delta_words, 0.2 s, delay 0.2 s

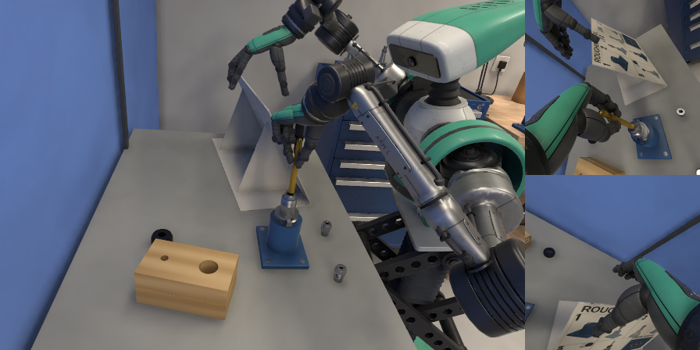R 19 241 806, 0 100 0, -100 0 9, 96, tips 15 -12 123, 21 106 124, 4 106 125, -13 107 122, -28 104 102. L 101 316 628, 0 100 6, 41 6 -91, 2, tips 14 -37 124, 24 -55 125, 6 -54 125, -11 -43 56, -22 -41 51. Base. Camera 1392, 6 50 87, 99 -11 0

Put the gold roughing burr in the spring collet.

R right 0 L left 2 down 5 tipaway 0 close 2t502490497i498508497m500502499r500500500l500500500
